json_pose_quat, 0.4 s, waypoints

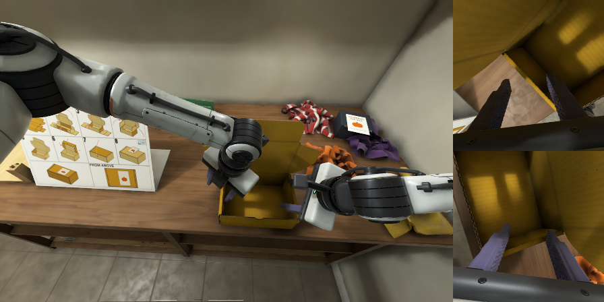R 384 -181 77, 46 15 -87, 83 -42 37, 62. L 402 22 73, 17 20 -97, -62 -74 -26, 62. Base. Head 0 49. Camera 147 1 535, 66 0 -75, 0 -100 0
{"right": {"position": [0.384, -0.181, 0.077], "rotation": [0.068, 0.806, 0.536, 0.242], "gripper": 0.062}, "left": {"position": [0.402, 0.022, 0.073], "rotation": [0.123, -0.932, 0.337, -0.047], "gripper": 0.062}, "base": [0.000, 0.000, 0.000], "head": [0.001, 0.850]}

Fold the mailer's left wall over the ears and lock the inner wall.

{"right": {"position": [0.382, -0.181, 0.068], "rotation": [0.057, 0.810, 0.536, 0.231], "gripper": 0.061}, "left": {"position": [0.399, 0.007, 0.080], "rotation": [0.173, -0.793, 0.570, -0.125]}, "head": [0.004, 0.849]}
